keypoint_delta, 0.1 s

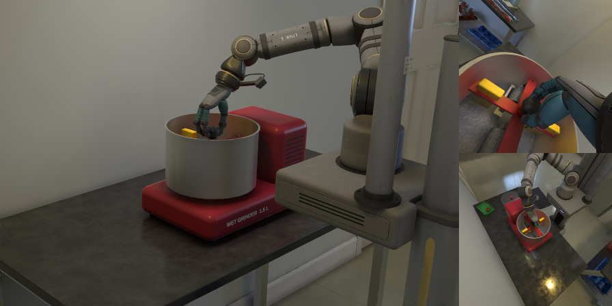R -24 501 1595, 1 100 -2, -79 -1 -61, 32, tips 13 15 105, 20 59 105, 6 61 105. Base. Camera 731, 1 33 94, 100 -4 0

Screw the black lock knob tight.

R499499501488500507509500498t500499500i500501500m500501500 B500500500
